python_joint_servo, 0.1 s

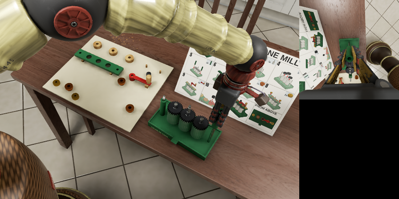R joints 7 41 18 67 0 54 -126, 749 -88 196, -1 0 -100, -88 -48 0, 20. Torso joints 258. Camera 356 -373 898, 26 51 -82, 90 -44 1
arm.servo_j([0.124, 0.719, 0.306, 1.174, 0.003, 0.943, -2.196])
arm.gripper.move(0.020)
torso.move(0.258)

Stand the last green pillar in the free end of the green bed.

arm.servo_j([0.124, 0.727, 0.310, 1.172, 0.003, 0.932, -2.196])
arm.gripper.move(0.014)
